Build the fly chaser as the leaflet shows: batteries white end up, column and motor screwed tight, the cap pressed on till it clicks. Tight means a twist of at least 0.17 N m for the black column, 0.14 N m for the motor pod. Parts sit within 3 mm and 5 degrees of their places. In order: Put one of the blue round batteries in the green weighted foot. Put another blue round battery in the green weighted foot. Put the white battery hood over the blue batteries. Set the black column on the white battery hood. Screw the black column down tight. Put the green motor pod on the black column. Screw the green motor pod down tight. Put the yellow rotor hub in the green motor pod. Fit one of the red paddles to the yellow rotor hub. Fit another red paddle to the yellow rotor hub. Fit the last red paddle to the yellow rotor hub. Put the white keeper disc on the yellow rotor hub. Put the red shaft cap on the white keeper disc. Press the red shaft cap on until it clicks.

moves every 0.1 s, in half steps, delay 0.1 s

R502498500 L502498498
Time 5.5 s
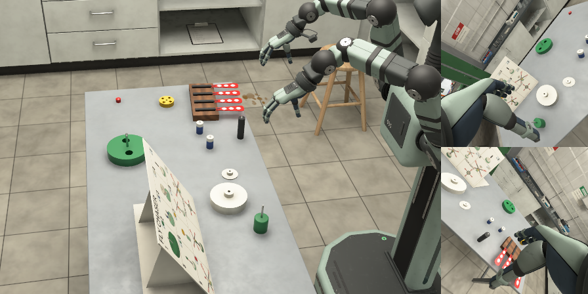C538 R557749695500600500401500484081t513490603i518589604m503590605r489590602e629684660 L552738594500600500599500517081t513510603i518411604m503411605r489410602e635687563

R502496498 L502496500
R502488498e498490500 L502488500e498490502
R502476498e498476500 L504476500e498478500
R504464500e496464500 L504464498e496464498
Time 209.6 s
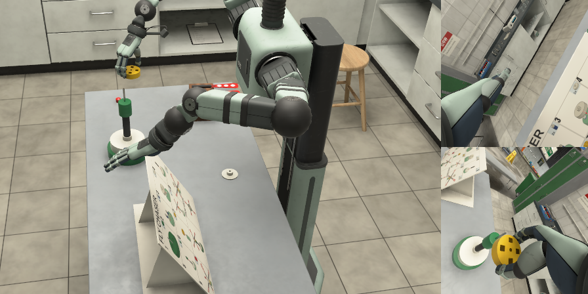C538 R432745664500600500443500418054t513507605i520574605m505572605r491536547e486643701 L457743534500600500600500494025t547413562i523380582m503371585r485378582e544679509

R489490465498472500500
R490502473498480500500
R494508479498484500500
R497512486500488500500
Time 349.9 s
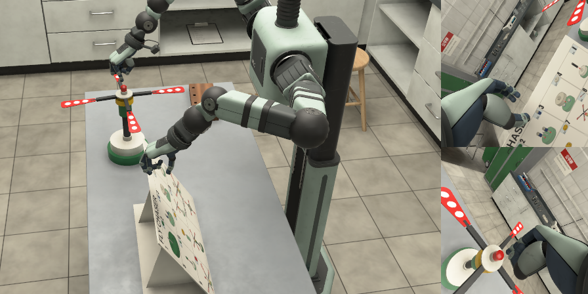C538 R427745651500600500409500459000t518537567i514540605m505536562r492534556e493644680 L468743536500600500600500495034t512484605i520438606m505437605r492467556e556687510

Ri500499500
R500498502
hold
hold
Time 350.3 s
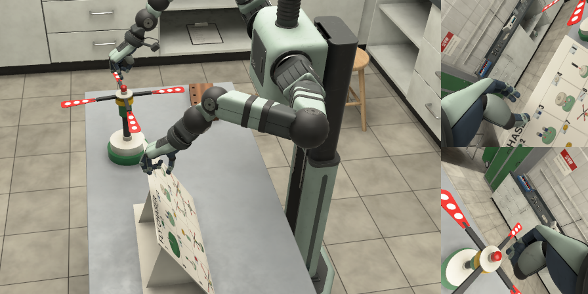C538 R427743651500600500409500459000t518537567i514540605m505536562r492534556e494643680 L468744535500600500600500495034t512484605i520438606m505437605r492467556e555687510

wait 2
Rt500500502i500503501
Rt499498515i499510503m500501510
Rt497484532i500528504m499509527
Rt496464535i504543501m499533540
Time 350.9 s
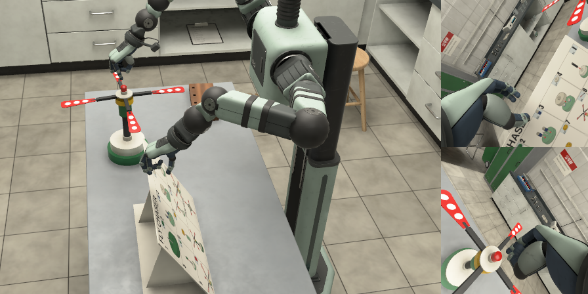C538 R427743651500600500409500459000t517537575i514545606m505536568r492534556e494643680 L468744535500600500600500495034t512484605i520438606m505437605r492467556e556687510

Rt496456522i503538498m500550532
Rt497465506i505524496m501545516
Rt499483499i503512497m501523504
Rt500493499m501510500
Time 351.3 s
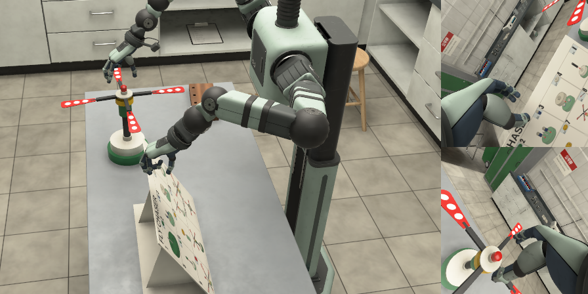C538 R427743651500600500409500459078t513494604i518584606m505584606r492534556e494643680 L468744535500600500600500495034t512484605i520438606m505437605r492467556e556687510

hold
Rt500505501i501499500m500500499
Rt500509501i501494501m500495499
Rt500512501i500491501m500491500
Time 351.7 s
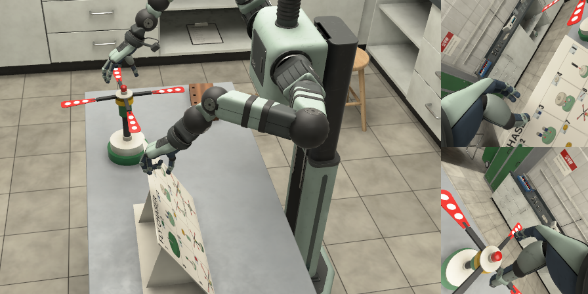C538 R427743651500600500409500459081t513491604i520588605m505589606r492534556e494643680 L468744535500600500600500495034t512484605i520438606m505437605r492467556e556687510

Rt500511500i500490500m500489500
Rt499510500i500489500m500489500
Rt499510500i500489500m500489500
Rt500506500i500489500m500489500
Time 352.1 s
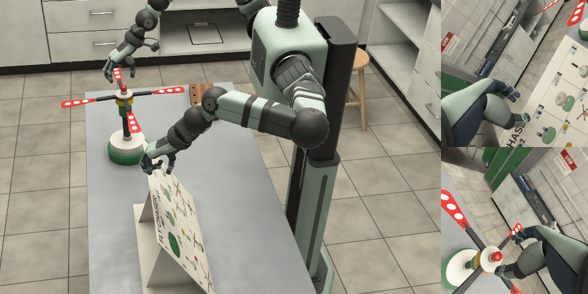C538 R427743651500600500409500459056t513506605i520574605m505575605r492534556e494643680 L468744535500600500600500495034t512484605i520438606m505437605r492467556e556687510

Rt500505500i500496500m500495500
Rt500504500i500496500m500495500
Rt500504500r500500499
Rt501517497i499491499m500491498r500500498
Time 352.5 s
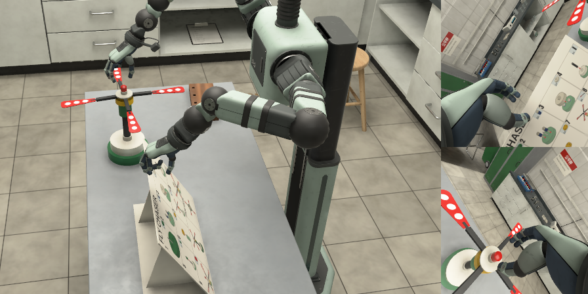C538 R427743651500600500409500459042t512513605i520567606m505567605r492534556e494643680 L468744535500600500600500495034t512484605i520438606m505437605r492467556e556687510

Rt500501500i500499500m500498500r500500499
hold
Rr500500501
Rt500496500
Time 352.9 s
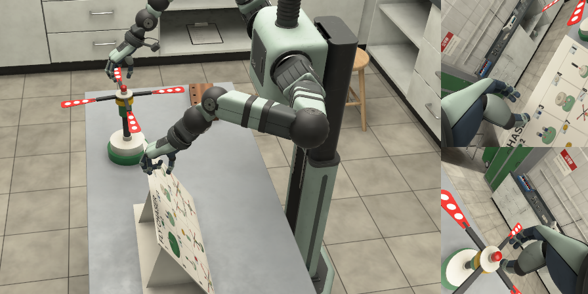C538 R427743651500600500409500459035t512517605i520564606m505564605r492534555e494643680 L468744535500600500600500495034t512484605i520438606m505437605r492467556e556687510

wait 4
R502502502
R502506502
R502512502
R502518502
